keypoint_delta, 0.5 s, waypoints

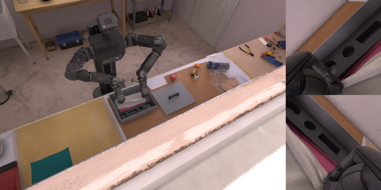R -82 1188 735, 3 100 1, 50 0 -86, 0, tips 13 32 105, 18 40 105, 3 39 105, -10 38 102, -23 39 92. L 82 1179 788, -3 100 -1, -41 0 91, 0, tips 13 -37 104, 18 -40 105, 6 -44 107, -11 -38 103, -23 -39 92. Base. Camera 1248, 6 83 56, 100 -7 0

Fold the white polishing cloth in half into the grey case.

R505513490500500500500500500t504533483i496483491m502491495r500500500l500500500 L507520487501499499501499499t504473485i497516493m498513493r500499500l500499500 B500500500
